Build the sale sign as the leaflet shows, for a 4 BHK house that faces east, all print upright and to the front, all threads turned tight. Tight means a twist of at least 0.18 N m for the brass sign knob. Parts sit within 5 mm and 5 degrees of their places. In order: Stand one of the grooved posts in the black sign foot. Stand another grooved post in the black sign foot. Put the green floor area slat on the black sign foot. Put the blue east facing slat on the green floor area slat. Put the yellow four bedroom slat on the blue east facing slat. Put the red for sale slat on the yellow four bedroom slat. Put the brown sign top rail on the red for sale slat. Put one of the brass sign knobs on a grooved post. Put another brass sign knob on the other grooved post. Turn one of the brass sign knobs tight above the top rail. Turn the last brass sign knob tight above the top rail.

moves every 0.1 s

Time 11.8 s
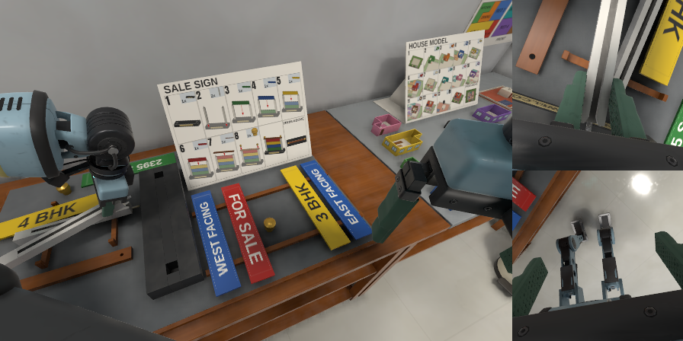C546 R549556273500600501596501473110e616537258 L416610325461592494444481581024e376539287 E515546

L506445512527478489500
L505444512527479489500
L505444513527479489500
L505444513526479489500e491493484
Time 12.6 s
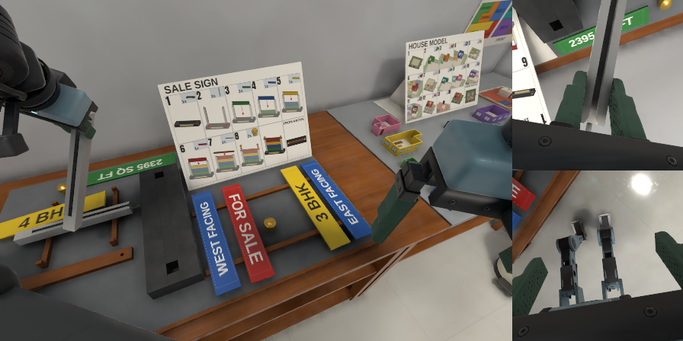C546 R549556273500600501596501472110e616537259 L421565338480584550404472508024e366534273 E515546

L515486540523481490500
L517494543522482491500
L517499542521484491500e520493525
L515503538519486492500
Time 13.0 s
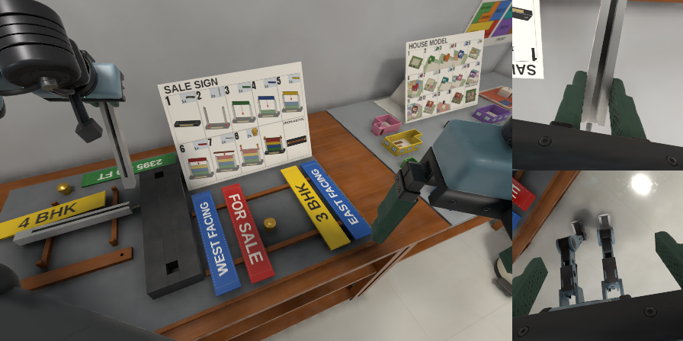C546 R549556273500600501596500472110e616537258 L427561356475567570404490475024e373531283 E515546

L510511527514490494500
L506518515508494497500
L502515506503497499500
L501510501
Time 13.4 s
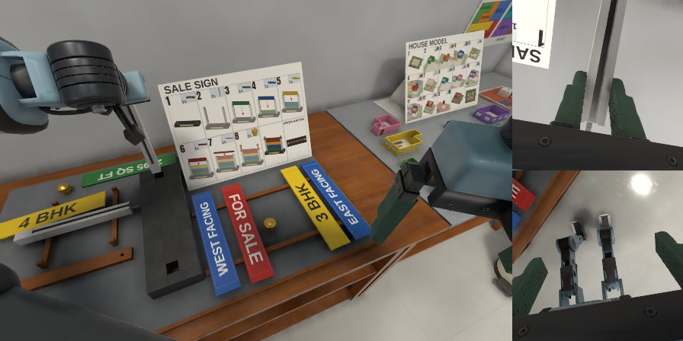C546 R549557273500600501596500472110e616537258 L430567364470558576407500463024e378532288 E515546

L500505499
hold
L500500500
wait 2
L500501500
